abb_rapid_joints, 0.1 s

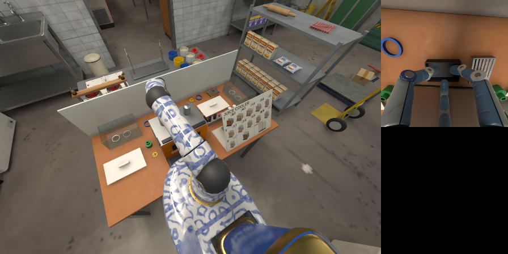R joints -10 72 -29 60 34 56 95, 660 -45 94, 0 0 -100, -44 -90 0, 28, tips 0 -22 147, 19 11 146, -19 11 146. Torso joints 587. Base. Camera 1 116 878, 47 -27 -84, -49 -87 0
MoveAbsJ [-9.7,71.8,-29.3,60.0,34.2,56.0,95.1], vmax, fine, tool0;
g_MoveTo 27.6;
Set_thumb [0.0,-22.2,146.8];
Set_index [18.6,10.7,146.5];
Set_middle [-18.9,10.8,146.2];
Set_torso [586.7];
Set_base [0.0,0.0,0.0];

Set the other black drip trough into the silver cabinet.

MoveAbsJ [-9.6,72.3,-29.2,59.8,34.3,55.5,95.0], vmax, fine, tool0;
Set_index [18.5,10.7,146.5];
Set_middle [-18.4,11.0,146.2];
Set_base [0.1,-0.1,0.0];
